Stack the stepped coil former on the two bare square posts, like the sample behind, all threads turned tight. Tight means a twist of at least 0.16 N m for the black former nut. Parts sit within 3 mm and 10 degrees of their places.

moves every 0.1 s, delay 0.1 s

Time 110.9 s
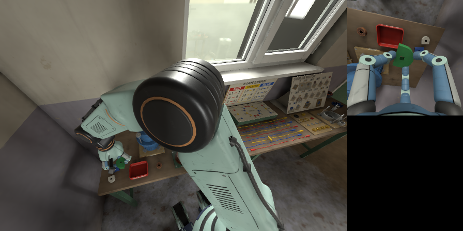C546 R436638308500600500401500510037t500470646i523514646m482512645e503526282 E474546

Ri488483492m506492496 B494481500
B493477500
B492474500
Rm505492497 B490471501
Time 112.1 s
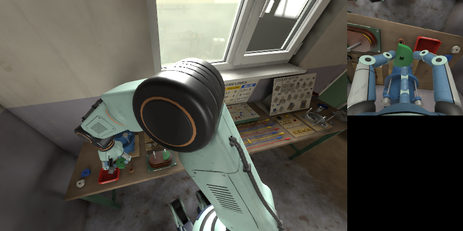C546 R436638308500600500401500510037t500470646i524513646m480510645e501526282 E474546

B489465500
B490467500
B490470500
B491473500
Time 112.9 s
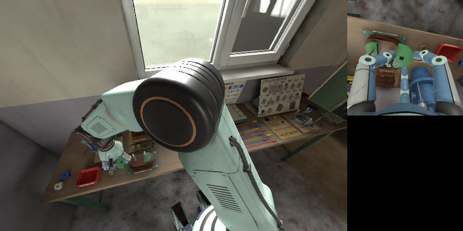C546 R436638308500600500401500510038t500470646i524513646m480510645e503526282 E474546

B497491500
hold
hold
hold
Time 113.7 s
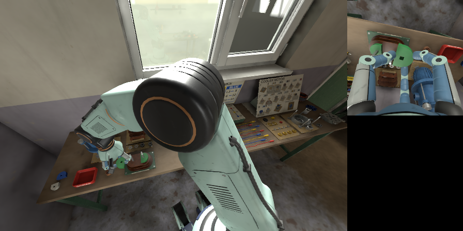C546 R436638308500600500401500510038t500470646i524513646m480510645e504526282 E474546

R509496521
R511501526500501500500
R509506522
R506509514
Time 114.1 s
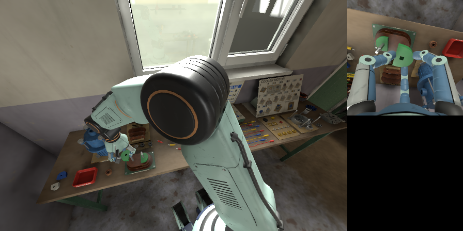C546 R440637317500600500401500511038t500470646i523513646m480510645e506526285 E474546

R503507506
R501504502
hold
hold
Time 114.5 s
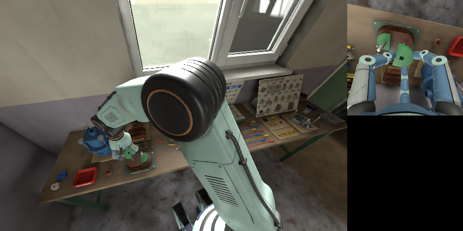C546 R441640320500600500401500511038t500470646i523513646m480510645e505527287 E474546

hold
R499500500500498500500
R499501500500495499500
R499502501500493499500
R498502501500491499500
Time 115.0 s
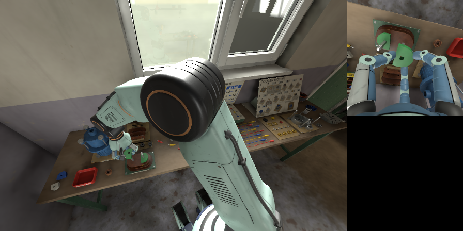C546 R441640320500600500400500508038t500470646i523513646m480510645e505527287 E474546

R498503501500492499500
R499504500500493499500
R500505500
R500505500
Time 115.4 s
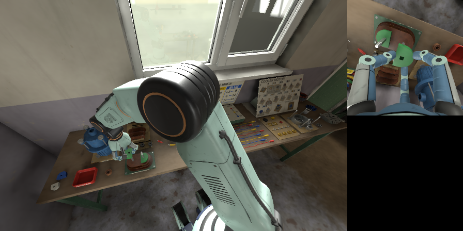C546 R440641320502600500400502496038t500470646i523513646m480510645e503529287 E474546

R500507500
R500509500
R500512500
R500513500
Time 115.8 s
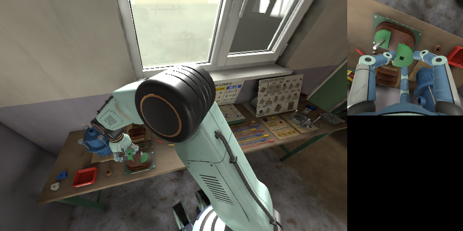C546 R440644320502600500400502495038t500470646i523513646m480510645e502530288 E474546

R500518500
R500523500
R500525501
R499525501
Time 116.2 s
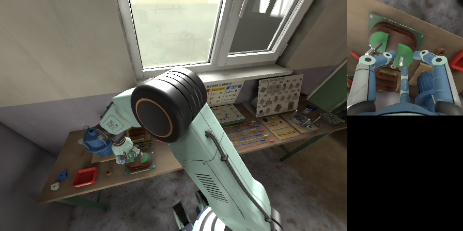C546 R440652320502600500400502495038t500470646i524513646m480510645e499533290 E474546

R499518500
R500510501
R500504501
hold
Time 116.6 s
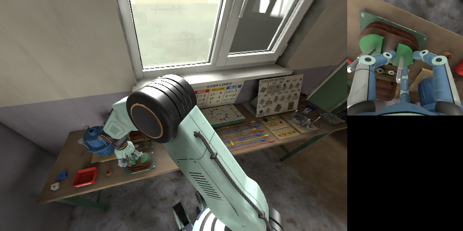C546 R440660320502600500400502495038t500470646i524513646m480510645e496537292 E474546

hold
Rt501513495i489487494m503497499
Rt500505499i496495499m501499500
Rt500499500i501500500m499501500
Rt500497500i503501500m497502500
Rt500497500i503501500
Ri502501500m497501500
hold
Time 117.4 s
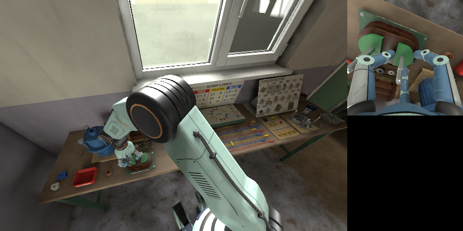C546 R440661320502600500400502495043t500467646i526515646m478511645e496537292 E474546

Ri501501500
hold
Rt500498500
hold
Rt500498499
hold
R501498500
R501491500i501501500
R501482500t500497500
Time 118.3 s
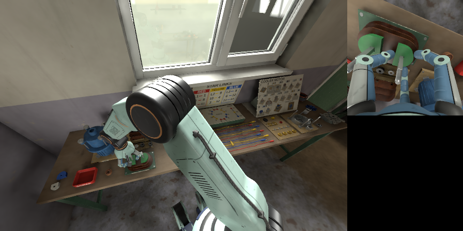C546 R440660320502600500400502495045t500466646i527515646m476512645e496537292 E474546

R501468501500498501500
R501458504500496501500t500503501i496498501m503501501
R500460511500488500500t500510501i492496501
R498469520501479500500t500510501
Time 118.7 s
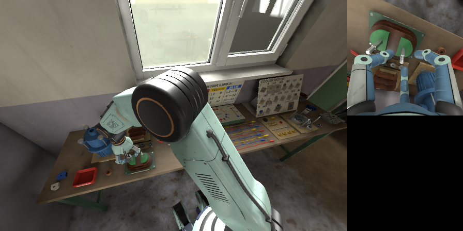C546 R440648321501600500400501492047t500464646i527516646m476512645e501531289 E474546

R497483531501470500500i496498500m503499501
R498495538502464499500t500505500i498499500
R497504542503462499500t500503499i496498498m503498499
R496509543503461499500t500508497i489494496m509495496
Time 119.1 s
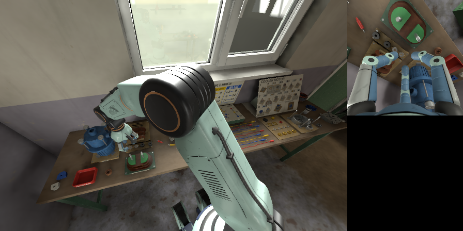C546 R439639334501600502412502452033t500475647i521512647m480512647e502532292 E474546

R497512542503461499500t500503499i496498499m504498499
R497513541503461499500t500505498i494496497m507496497
R497514541503460499500t500497502i506503502m495503502
R497514540503461498500m495503502
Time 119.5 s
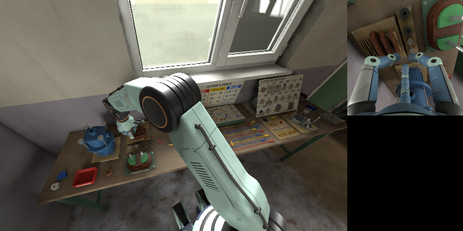C546 R438644352500600505454505411020t500480645i514508644m485509645e499541301 E474546

R497514539504463498500
R497513536503466498500
R499511527503474499500
R499508517502483500500
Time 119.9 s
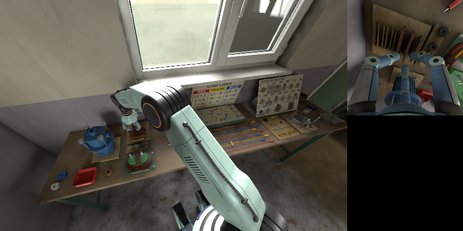C546 R436650369499600508509508401029t500478647i520511646m481511646e496552309 E474546

R499504508501492500500
R499503502
hold
hold
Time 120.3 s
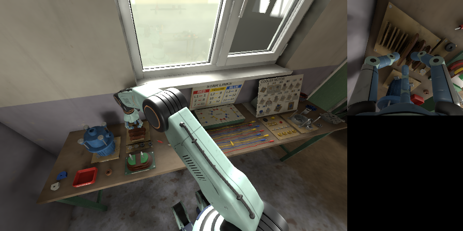C546 R436653374498600509524509403029t500477647i520511646m481511646e495556312 E474546

R500500500
hold
hold
R500505500
R500511499
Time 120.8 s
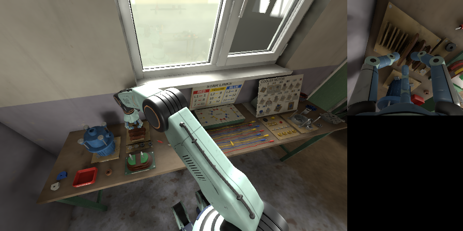C546 R436653374497600509524510403029t500477647i520511646m481511646e495556312 E474546

R499515499
R499515500
R500512500
R500508500t500505500i497498500m504498500
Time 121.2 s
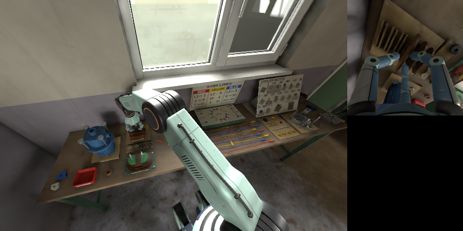C546 R436659374498600509524510403029t500477647i520511646m481511646e494559312 E474546

R500504499
R500501498t500505500i496498500m504497500
Rt500505500i496498500m504497500
Rt500505500i496498500m504497500
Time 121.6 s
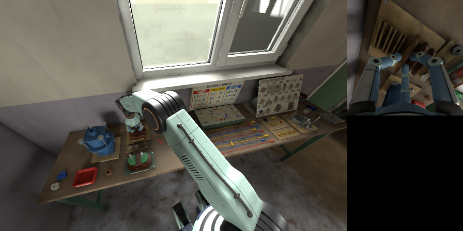C546 R436661373497600509524510403021t500483647i517510646m484509647e494559313 E474546

Rt500505500i496498500m504498500
Rt500505500i496498500m505498500
Rt500505500i496498500m505498500
Rt500501500i496498500m505497500
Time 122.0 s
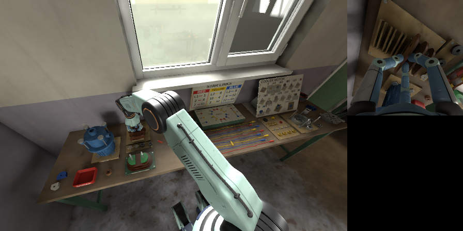C546 R436661373497600509524510403011t500488647i513508647m489507647e494559313 E474546

Ri496497500m500499499
Rt500499499i496497500
Ri495496500m498500499
Ri495496499
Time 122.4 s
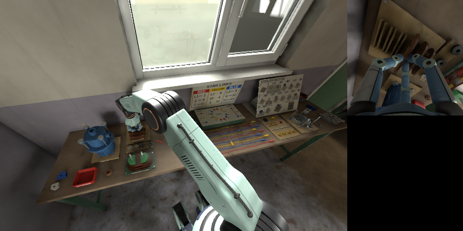C546 R436660373497600509524510403008t500487647i509506647m490506646e494559313 E474546

Rt500502499i498498499m501499500
R500497500t500513494i486491490m514492492
R500494500t500524486i474484478m526485480
R501489500502501500500t500529480i468480468m531482471
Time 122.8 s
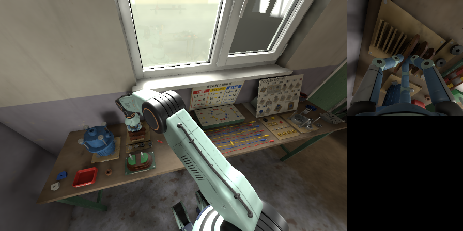C546 R436660373497600509524510403002t500488646i505505646m493505645e494559313 E474546

R501485499504501501500m529482473
R501483497508500502500
R502484494512500503500t500526482i470480470
R502486492516500503500
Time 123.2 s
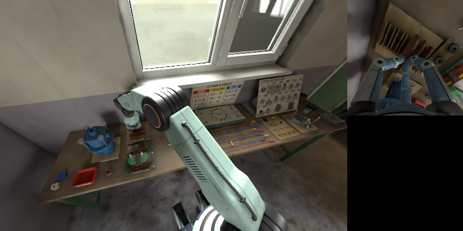C546 R436653373495598518523519405000t500490645i504505645m494505644e496553309 E474546

R502486491518500504500
R503486489518500504500
R504485487518500504500
R505483483519500504500
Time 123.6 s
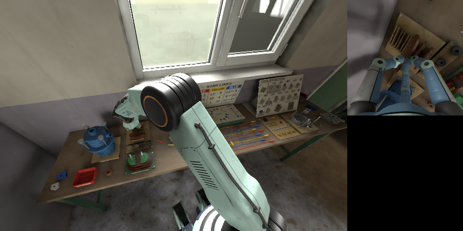C546 R437647369490589544521545413000t500490645i504505645m494505644e499540301 E474546

R506482479518500504500
R507483475518501504500
R508486472519501505500
R508490466519500505500
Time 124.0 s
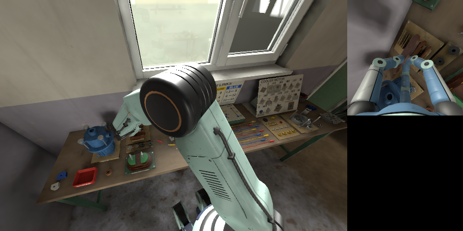C546 R440639360485573566518568429000t500490645i504505645m494505644e503531291 E474546

R510493461519500505500
R511496458519500505500
R511498457518501505500
R511500457518501504500
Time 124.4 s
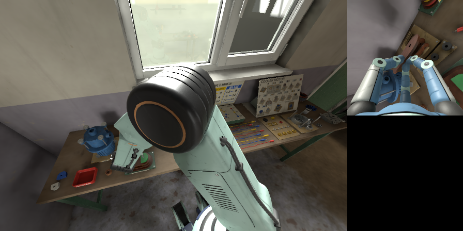C546 R445636343479550584512586451000t500490645i504505645m494505644e501528283 E474546

R510502458519500504500
R510506460519501504500
R509508463518501504500
R508511468518501504500
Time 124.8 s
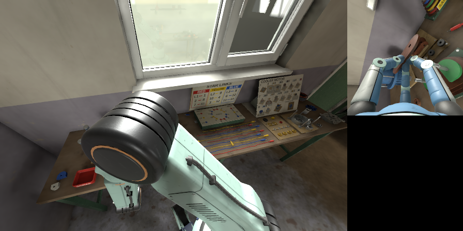C546 R449636325477524594506597477000t500490645i504505645m494505644e488535275 E474546

R507514475517501504500
R504515484513501503500
R501513493508501502500
R501509498
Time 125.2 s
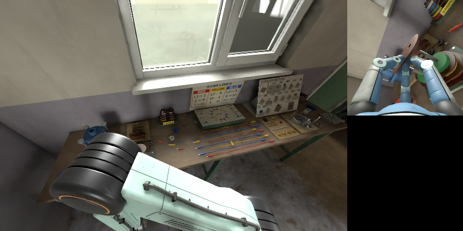C546 R452641315476502597500600498000t500490645i504505645m494505644e472552268 E474546

R501505500501500500500
hold
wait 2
R500501500500500499500
R501503499501500498500
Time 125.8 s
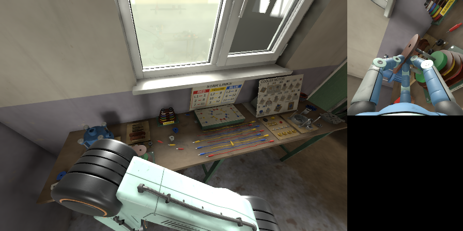C546 R452642315476500597500600500000t500490645i504505645m494505644e469556268 E474546

R501505499501500497500
R501506499501501497500
R501506499
R501506499
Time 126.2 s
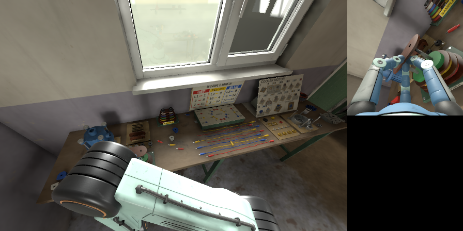C546 R452644315477499597504600502000t500490645i504505645m494505644e468558268 E474546

R500506500
R500506500498500500500
R500508500496500499500
R500509500495499499500
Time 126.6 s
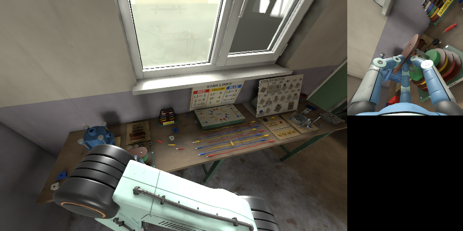C546 R453647314477500597504600501000t500490645i504505645m494505644e467561268 E474546

R500509500495499499500
R500509500495500499500
R500511500496500499500
R500513500497500499500
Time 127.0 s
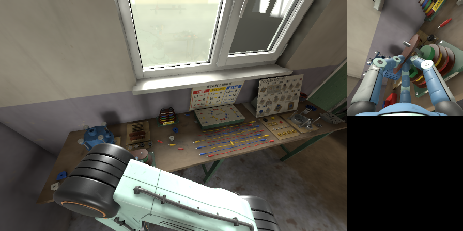C546 R453651314477508597506600493000t500490645i504505645m494505644e467560268 E474546

R499511500
R500506500
R500503500
hold
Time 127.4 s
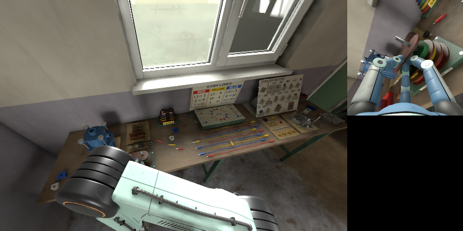C546 R453656314477511597506599491000t500490645i504505645m494505644e466563268 E474546

hold
hold
R500499500498500500500t500514492i483489487m516490489
R500498500496500499500t500501500i499500500m501500500
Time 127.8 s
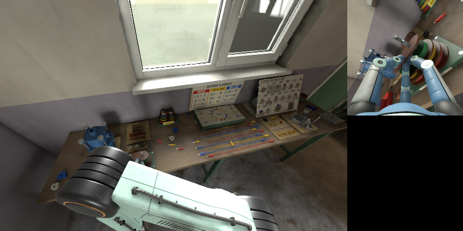C546 R453656314477511597507599490000t500490645i504505645m494505644e466563268 E474546

R501497500494500498500t500498500i502501500m498501500
R501496499492500498500t500496500i503502500m497502500
R501496497490500498500t500496499i503501499
R501497494489500497500
